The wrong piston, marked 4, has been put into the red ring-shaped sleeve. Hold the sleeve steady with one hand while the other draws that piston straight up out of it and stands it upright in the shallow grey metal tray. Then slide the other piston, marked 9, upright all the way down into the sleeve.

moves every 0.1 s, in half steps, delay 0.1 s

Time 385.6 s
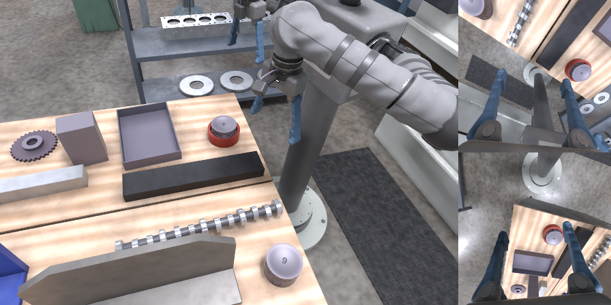C548 R516626475500600500564500423124e474580545 L532629391500600500436500577124e601585350

hold
R499502499499502499500 L499500501
R497504497498506496500 L497502503
R494510494498514490500 L495504509
R493516490497522486500 L490508513499502501500
R490522487494528480500 L488512519497504503500
R487524485494532478500 L482514524499504504500
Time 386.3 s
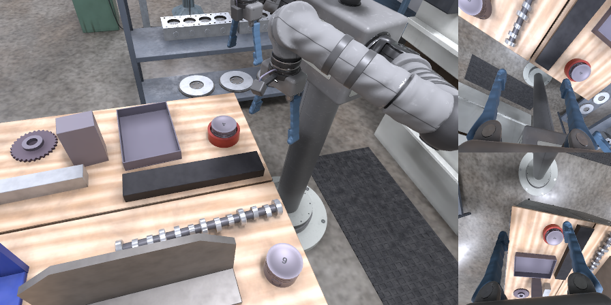C548 R515628474505600499557496418124e473583546 L531630392500600500436500577124e600586350

R485526483494536475500 L479518530499504504500
R487526482494536475500 L475522535499506504497
R485526483492536476500 L471524539497506506500
R485526483492536476500 L471524542497506506496
R485526483492536476500 L468526542497506506500
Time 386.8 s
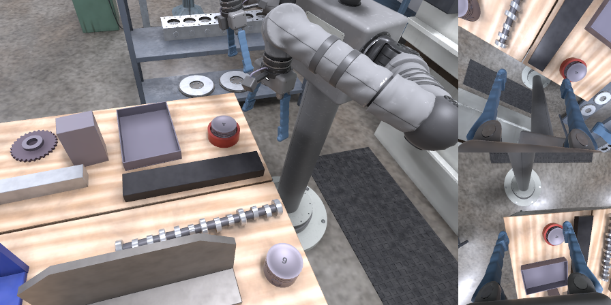C548 R512634470524596489528482406124e470599553 L525634400496600498440499580124e591588352

R487526482492536476500 L468526542497508506500
R485526483492536476500 L468526542497508506500
R485524483494536475500 L470524543497506506500
R485524483494536475500 L471524542497506506500
R485524483492536476500 L470526543497506506496
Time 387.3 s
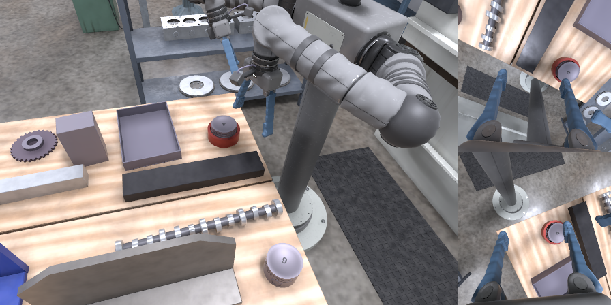C548 R509639466536590477500475403124e470609558 L519640409492600496444499583120e583589355

R484526482492534476500 L468526542497508506500
R485526483492534476500 L470526543499508504500
R484524482492536476500 L468526542499506504500
R485524481492536476500 L471526542497506506500e455518524
R484524482492536476500 L470524543497506506500
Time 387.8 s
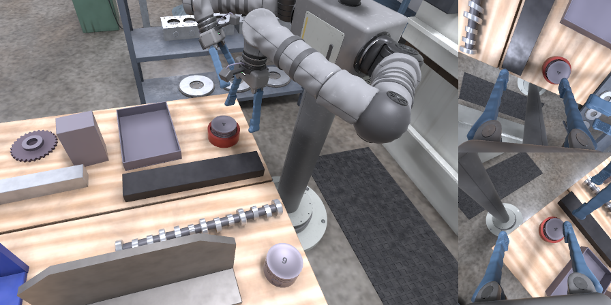C548 R505645462544580459465473410124e473623568 L511646419488599494449499586116e571592361

R484526482494536475500 L470526543497506506497
R483524483494536475500 L470526540497508506500
R484524482492536476500 L471526539497508506496
R483524481492536476500 L474524536497508506500
R484524482492536476500 L478524532497506506500
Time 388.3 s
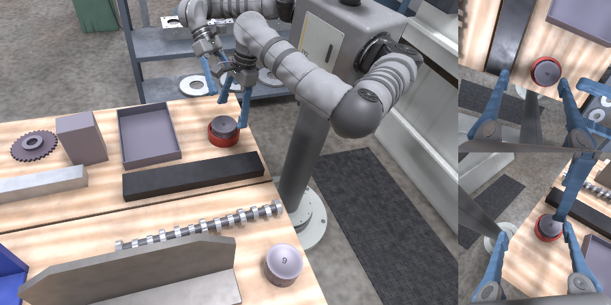C548 R501651458545569443437479425124e478633575 L504652429484598492453500589112e562595366

R483524483492536476500 L482526527497504506500
R483524483492536476500 L485526522
R484522485492536476500 L488528519
R487518485492536476500 L490530516
R491518486494534478500 L493532513
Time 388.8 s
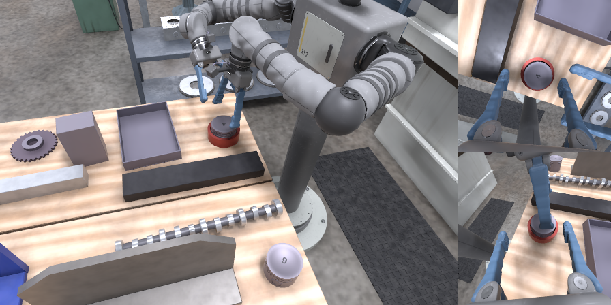C548 R498656454540558429417489445124e482639580 L501657434481598491456500590112e558597369

R493520485494532478500 L493534510
R492534476495524485500 L496532507e490526504
R495552465 L497528506
R502558460 L499522504
R506550467 L500516503
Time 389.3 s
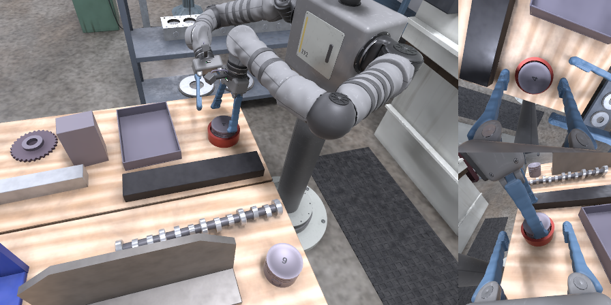C548 R496664448531550419407500464124e486648581 L499665436481598491456500590112e555603371

R505532480
hold
hold
hold
R501500499 L500502500
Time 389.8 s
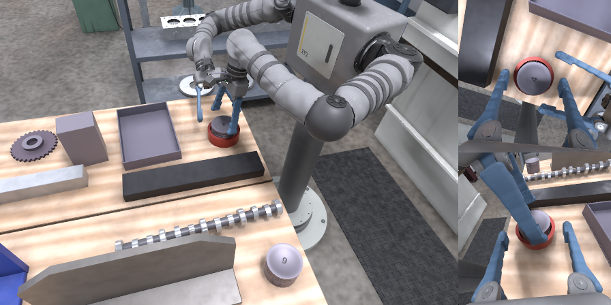C548 R497669445531550419407500464124e486650579 L499667437481598491456500590112e555603371

R504508493 L500504500
R507516487 L500508500499502499500
R509528476 L499514499
R512536470500502497500 L500520500
R512538467 L500522500
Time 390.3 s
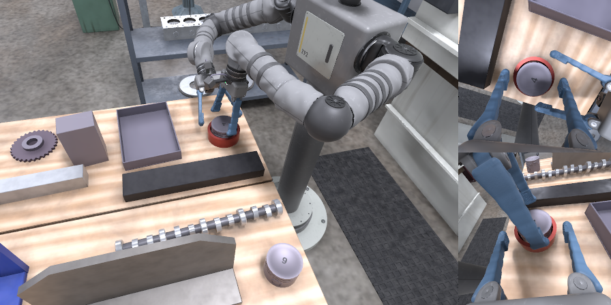C548 R498674441531550419407500464124e486653576 L499669436481598491456500590112e555604371

R512536473 L500522500
R508528477 L500518500
R507522484 L500514500
R504514490
hold
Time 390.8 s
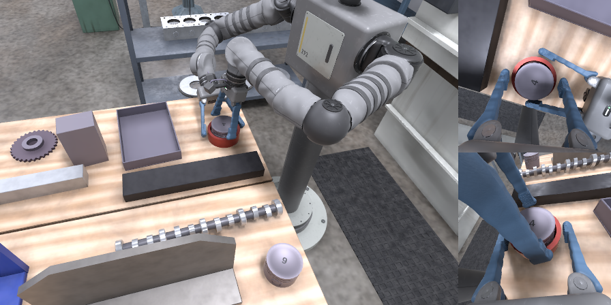C548 R500680436531550419407501464124e487657572 L499673436482598491456500590112e555606371

hold
R500500500500500500460 L500500500500500500460
R500500500500500500460 L500500500500500500460
R500500500500500500460 L500500500500500500460
L500500500500500500460
R500500500500500500460 L500500500500500500460
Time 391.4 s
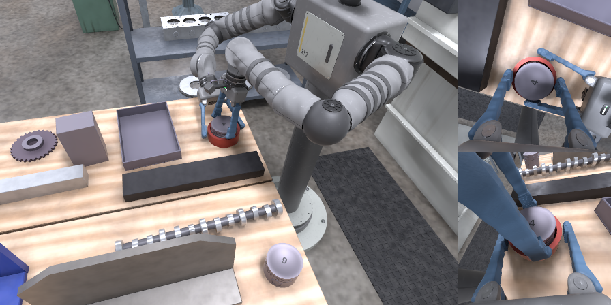C548 R500680436531550419407501465114e487657571 L499673436481598491456500590084e555606371

R500500500500500500490 L500500500500500500490
R500500500500500500490 L500500500500500500490
R500500500500500500490 L500500500500500500490
hold
hold
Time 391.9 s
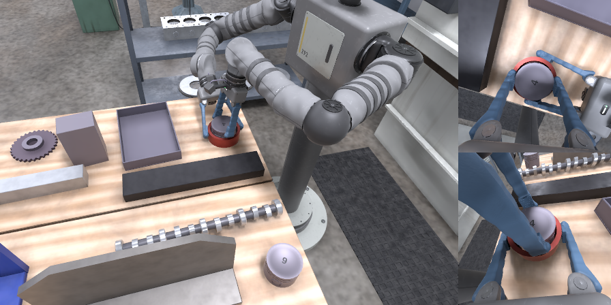C548 R500680436531550419407501465113e487657571 L499673436481598491456500590083e555606371

hold
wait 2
L500486500
L500470500
L499450499
L499438499
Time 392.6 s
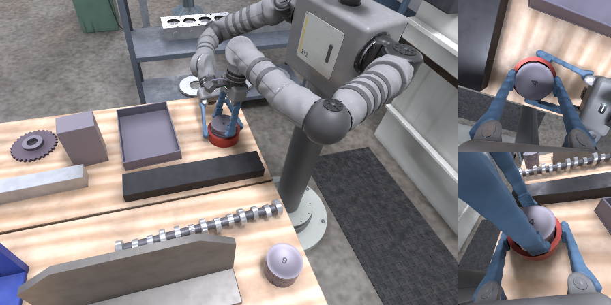C548 R500680436531550419407501464113e487657571 L499670436481598491456500590083e555604371

L496422499e503460503
L483418498e500456508
L447434491500494500500
L411462486500490500500
L384482480500488500500
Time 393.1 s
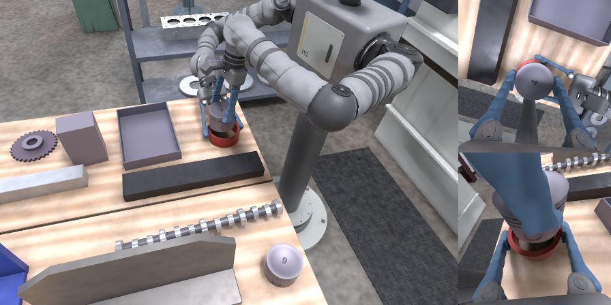C548 R500680436531550419407501465113e487657571 L493655435482598491455500589083e553595375

L375494480499486501500
L371496479500486503500e451504563
L369498477500486503500e448510572
L369498477500488503500
L371500476499488504500
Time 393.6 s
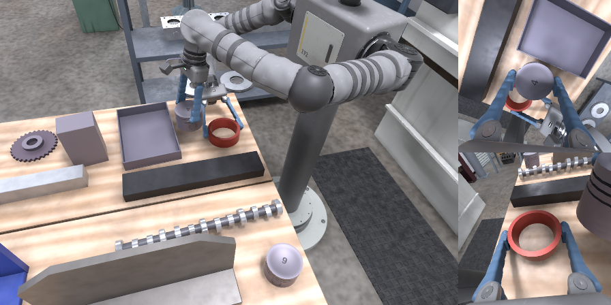C548 R500680436531550419407501464113e487657571 L468653431484598490446500584083e544595386

L378506480497488503500
L393516481497488503500
L428526489
L460530492
L484522496
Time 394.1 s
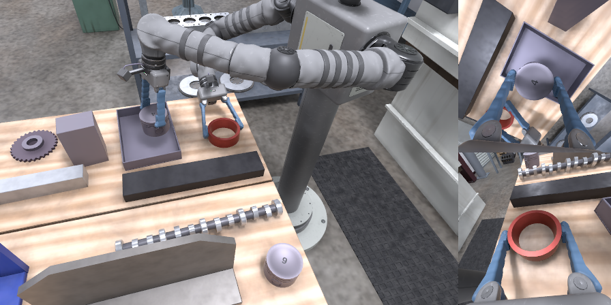C548 R500680436531550419407501464113e487657571 L442657427485598488439501579083e532599411

hold
hold
hold
L500506500
L500518500
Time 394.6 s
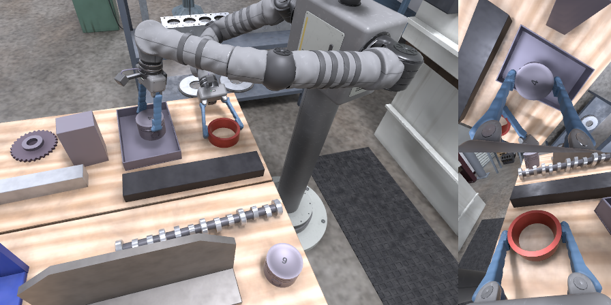C548 R500680436531550419407501464113e487657571 L441659426484598487439500579083e531600411

L501534501
L501546501
L500548500
L500542500
L500528500
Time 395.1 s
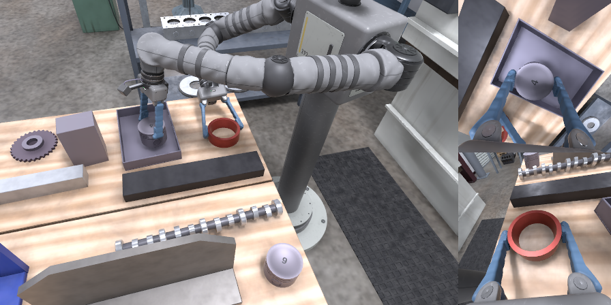C548 R500680436531550419407501465113e487657571 L441668426484598487439501579083e531604411

L501520501
hold
L500504500500500500540
L500502500500500500540
L500502500500500500540
L500502500500500500540
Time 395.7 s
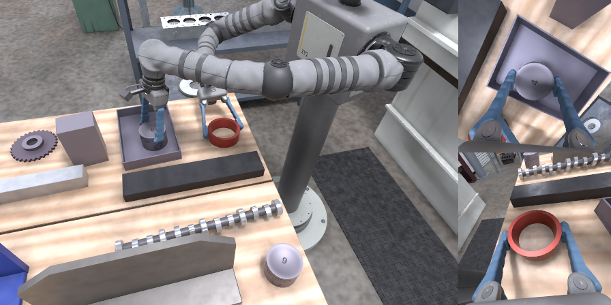C548 R500680436531550419407501465113e487657571 L441672426484598487439500579083e531607410

L500502500500500500540
L500502500500500500525
hold
L500500500
hold
hold
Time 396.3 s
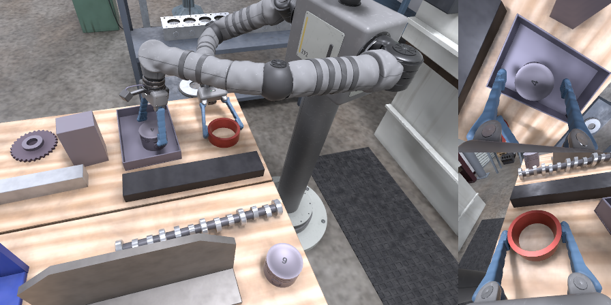C548 R500680436531550419407501465113e487657571 L441672426484598487439500579124e531607410

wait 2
L500488500
L500470500
L501440499
L507418493500498500500e507458493
L528420471501494499500
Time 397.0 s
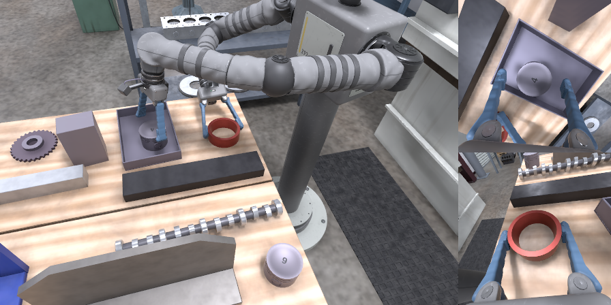C548 R500680436531550419407501465113e487657571 L441663426484598487439500579124e532602410

L548438447504488498500
L568464424506484497500
L579486412506480497500
L584498409504480496500
L586502408506480494496e567504395
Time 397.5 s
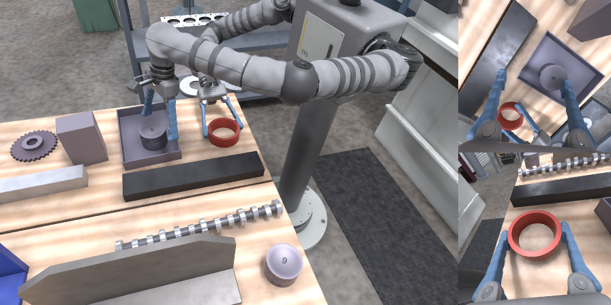C548 R500680436531550419407501465113e487657572 L456654410486598488430498571124e543596388

L586502408506480494500
L586504408506480494500
L586502408504480496500
L586502408504480496497
L584502406506480497500
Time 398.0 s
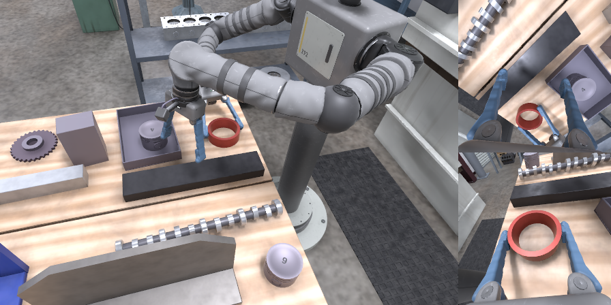C548 R500680436531550419407501465113e487657572 L475654389490599490419498559119e560597368

L586502408507480496500
L586502408506480494500e582508443
L584500409506480494500e581508450
L583500408504480496500e581508456
L584500409504480496497
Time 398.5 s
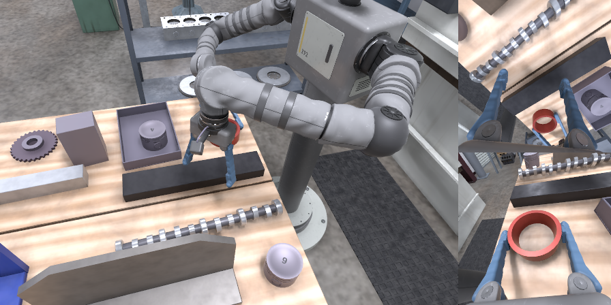C548 R500680436531550419407501465113e487657572 L494655368493600493411497546119e580598355

L584500409504480496500
L584502409504480496496
L583502408504480496500
L583500408504480496500
L584500409506480497500
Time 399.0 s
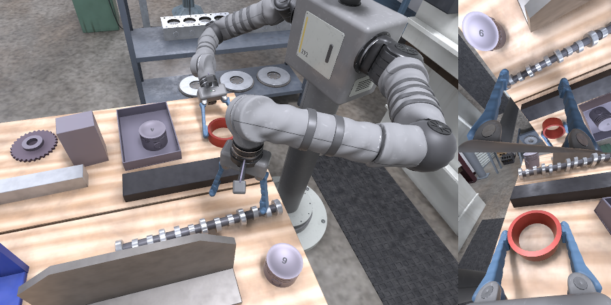C548 R500680436531550419407501465113e487657572 L513655348497600496405498531115e598599348

L584500409506480497500
L583502410504478496500
L576504415504478496497
L566510428503482497500
L554522441503488497500
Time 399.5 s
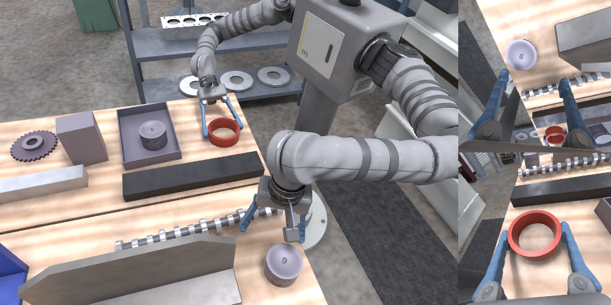C548 R500680436531550419407501465113e487657572 L531656328499600500401499515115e613600345

L540538455
L530552465
L522552477
L514542486
L506524494
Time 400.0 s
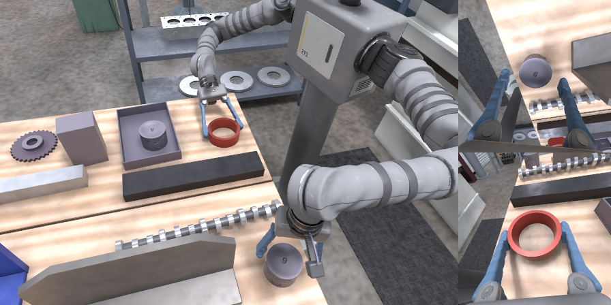C548 R500680436531550419407501465113e487657571 L538665321500600501401500513112e618604345

hold
hold
hold
L497506500
L496514502499500501500
L494524503
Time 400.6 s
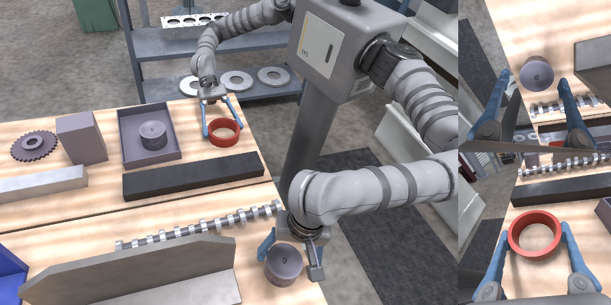C548 R500680436531550419407501464113e487657571 L538667320500600500401500513112e618605345

L494528503
L497528503
L499522501
L499514501
hold
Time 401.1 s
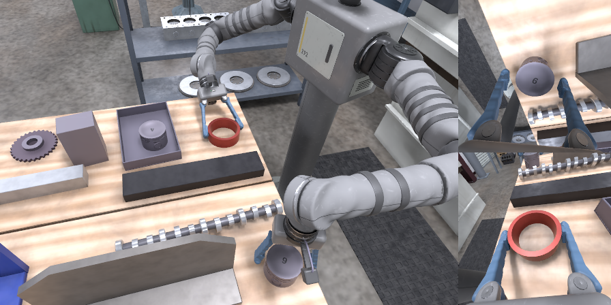C548 R500680436531550419407501464113e487657571 L538672321500600500401500513112e618607345

hold
L500500500500500500460
L500500500500500500460
L500500500500500500460
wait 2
L500500500500500500460
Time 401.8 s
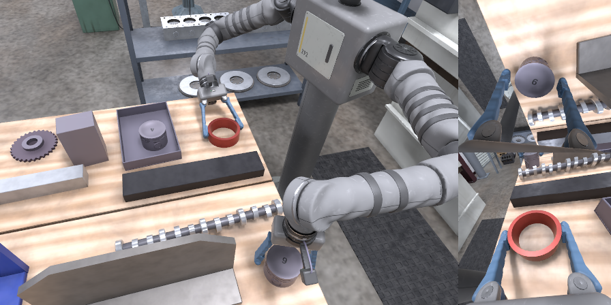C548 R500680436531550419407501464113e487657571 L537673321500600500401500513087e618607345

L500500500499500499490
L500500500500500500490
L500500500500500500490
hold
hold
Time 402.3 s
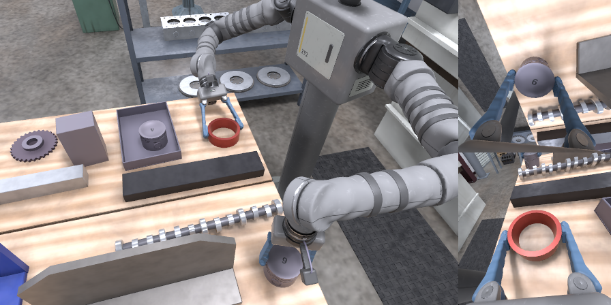C548 R500680436531550419407501465113e487657571 L537673321500600500401500513084e618607345

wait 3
L500486500
L500470500
L500438500
L499416504
L492406523
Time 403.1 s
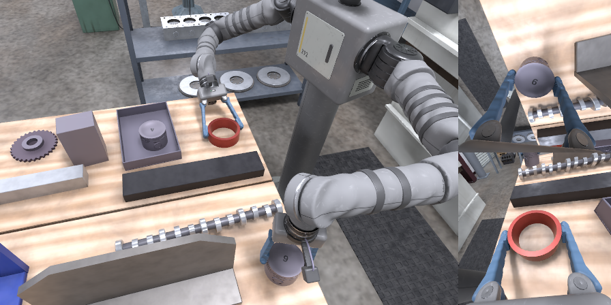C548 R500680436531550419407501464113e487657571 L538667321500600500401500513084e618604345

L485414544499502499500
L478442570499514499500
L471468588500526500500
L466488605501532499500
L463494614501532499500
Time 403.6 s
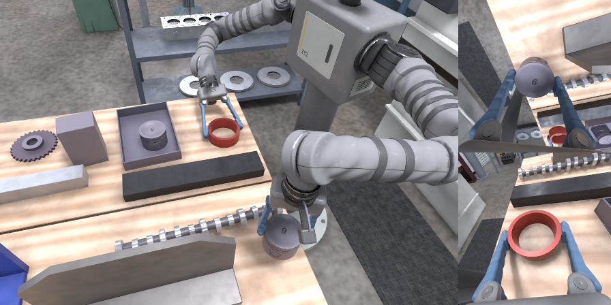C548 R500680436531550419407501464113e487657571 L533653334500600499403500523084e615599346

L462498621501530499500
L463498622501530501500
L463498622501530501500
L462498621503530500500
L462498621501530499500e432502513
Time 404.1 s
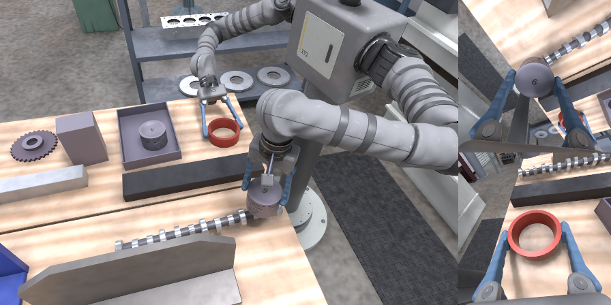C548 R500680436531550419407501464113e487657571 L524653362500600499411500546084e604598347

L462498621501530499500e427502516
L462498621500530500500
L460498623501530501500
L460498623501528501500
L462498621503530500500
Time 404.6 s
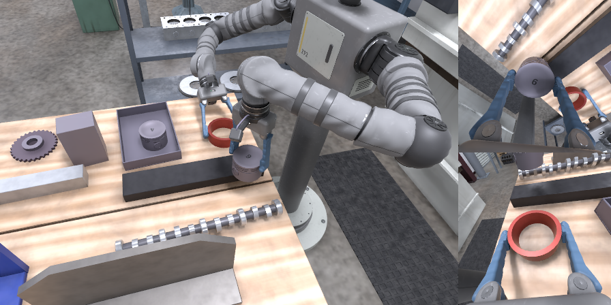C548 R500680436531550419407501464113e487657571 L515653389500600499424501565084e586597352

L462498621501530499500
L462498621500530500500
L462498621501530501500
L463498620501530501500e414502559
L467500604503530500500
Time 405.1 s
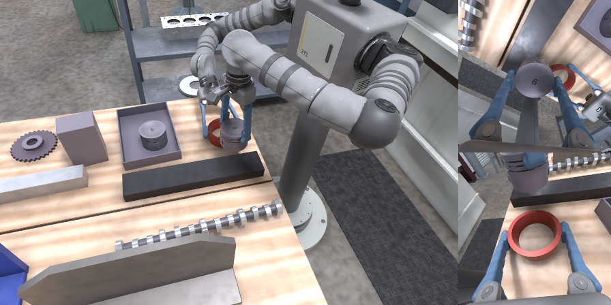C548 R500680436531550419407501464113e487657571 L506653417500600499442501581084e566596363

L472504590500530500500
L476516571501520501500
L480530561
L487538540
L495536520
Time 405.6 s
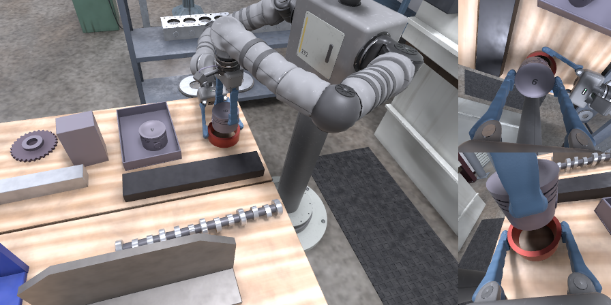C548 R500680436531550419407501464113e487657571 L500657435500600500456500590084e554598373

L499522504500500500500
hold
hold
hold
L503508503
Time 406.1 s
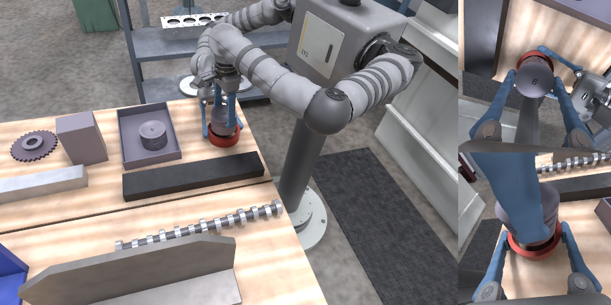C548 R500680436531550419407501464113e487657571 L500661437500600500455500590084e554600373

L504518504
L504532504
L503538503
L501542501
L500538500
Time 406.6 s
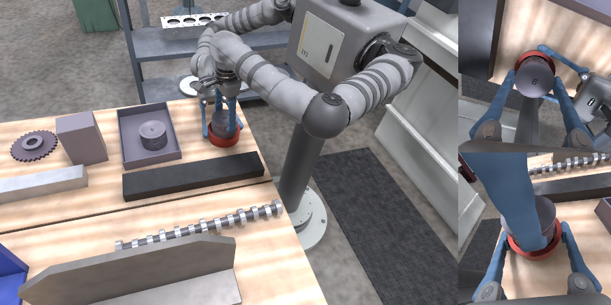C548 R500680436531550419407501464113e487657571 L501668437500600499455501590084e553604373

L500532500
L500524500
hold
hold
hold
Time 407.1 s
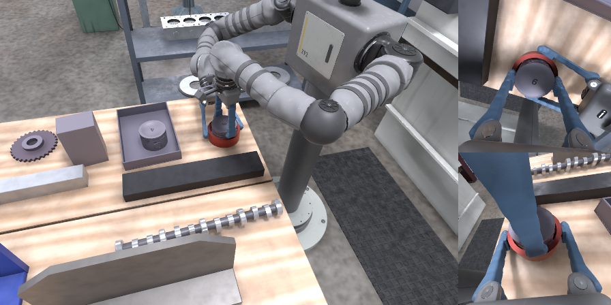C548 R500680436531550419407501464113e487657571 L500673437500600500455500590084e553607373

R500500500500500500511 L501504501500500500528
hold
hold
hold
hold
hold
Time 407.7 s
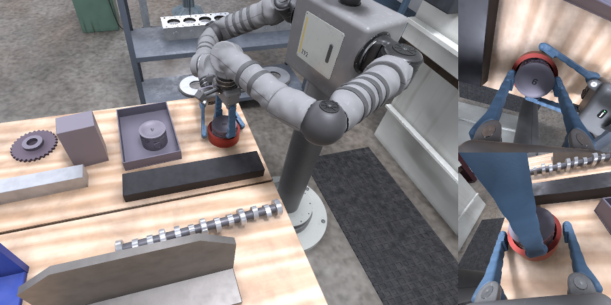C548 R500680436531550419407501465124e487657571 L501674437500600500455500590105e553608372

hold
hold
R499496504 L499494499
R496488513 L500482500e499494501
R489474529 L500460500e499482501
R483456547 L500434500e500462503
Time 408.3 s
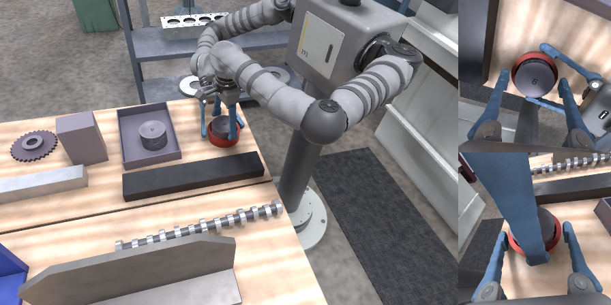C548 R500679437531550419406501465124e487656573 L501672437500600500455500589112e553606373

R476444563 L503412491499502499504e507444498
R471436577 L511396480e518434493
R469436581 L518398467500500500510
R469442581 L524408457
R476452568 L524428457
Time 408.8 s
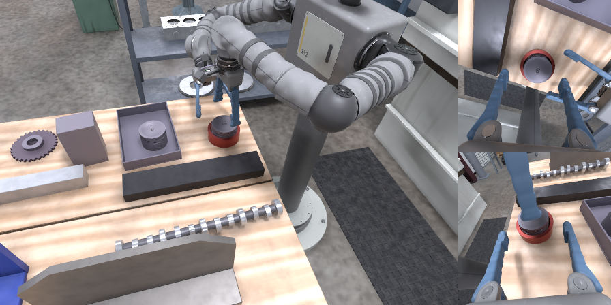C548 R494666453530550419406500465124e489645589 L503651433500600500456500590122e558593370

R483468550 L519450466
R489480529 L511470480
L504486490
R499498504
hold
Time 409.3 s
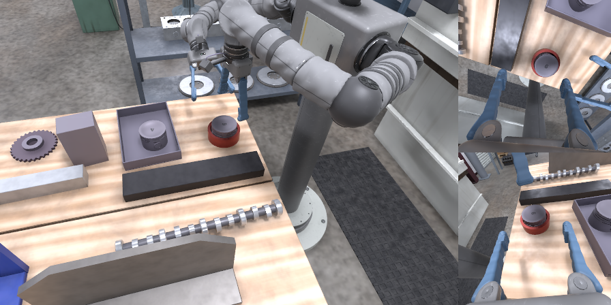C548 R491660462531550419406500465124e491640594 L506642428500600500456500590122e563589367

hold
hold
hold
hold
hold
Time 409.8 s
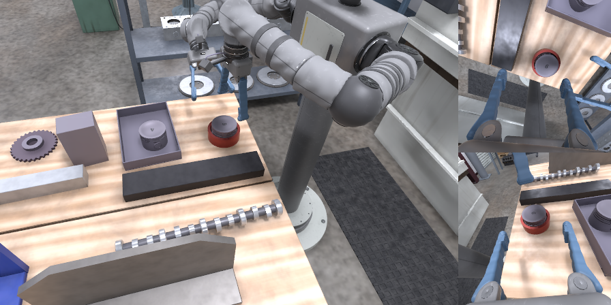C548 R491660462531550419407501465124e491640594 L506642427500600500456500590122e563589367

hold
hold
hold
hold
hold
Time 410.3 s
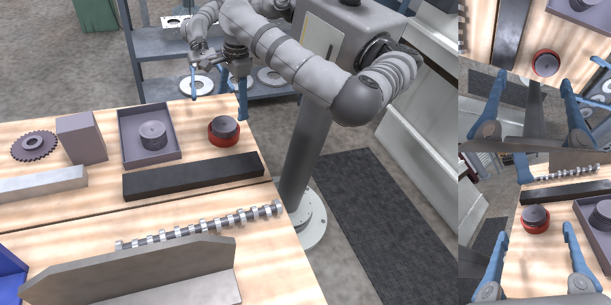C548 R491660462531550419407501465124e491640594 L506642427500600500456500590122e563589367

done
